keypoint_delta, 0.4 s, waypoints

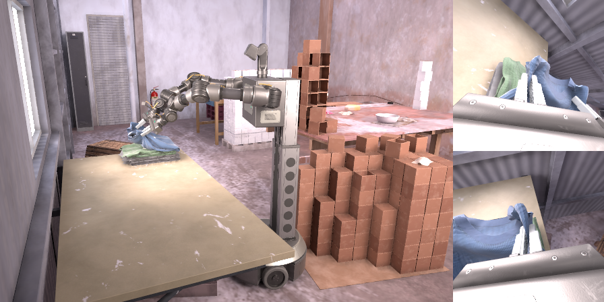R -583 477 2270, -74 63 -24, -38 -9 92, 6. L -506 480 2084, -83 55 -3, -34 -47 82, 7. Base. Camera 1467, 0 27 96, 100 0 0

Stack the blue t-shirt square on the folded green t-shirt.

R483534490489489505492487496 L483535495492484495495490489 B500500500
